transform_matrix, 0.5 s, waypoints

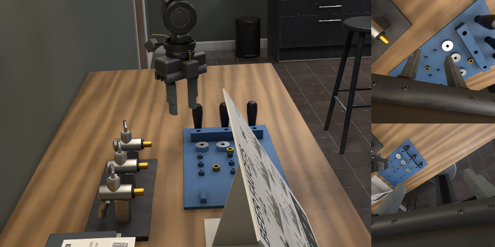R 456 20 512, 0 0 -100, 0 -100 0, 110. L 476 311 132, 0 0 -100, -51 -86 0, 44. Camera 67 1291 552, 35 -85 -40, -93 -36 -5
right matrix: 1.000 0.000 0.000 0.456 0.000 -1.000 0.000 0.020 0.000 0.000 -1.000 0.512; gripper: 0.110
left matrix: 0.859 -0.512 0.000 0.476 -0.512 -0.859 0.004 0.311 -0.002 -0.004 -1.000 0.132; gripper: 0.044

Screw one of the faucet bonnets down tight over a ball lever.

right matrix: 1.000 0.001 0.000 0.456 0.001 -1.000 0.000 0.020 0.000 0.000 -1.000 0.511
left matrix: 0.873 -0.488 -0.004 0.446 -0.488 -0.873 -0.001 0.276 -0.003 0.003 -1.000 0.054
